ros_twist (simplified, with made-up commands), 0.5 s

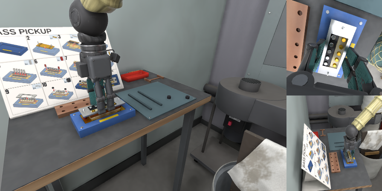R 800 -303 55, 0 -1 -100, -97 25 0, 51. Camera 455 -71 274, 55 -71 -44, -79 -62 1

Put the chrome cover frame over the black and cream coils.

twist: {linear: {x: 0.001, y: -0.001, z: -0.002}, angular: {x: 0.01, y: 0.00, z: 0.00}}
gripper: {position: 0.066}
